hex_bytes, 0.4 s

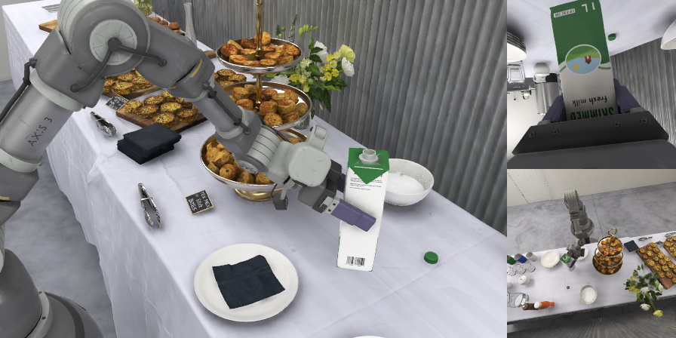R 200 533 670, 87 44 -20, 19 5 98, 70. Camera 703, 0 55 83, 100 0 0

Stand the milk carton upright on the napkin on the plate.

9EA62042FA4082099E554
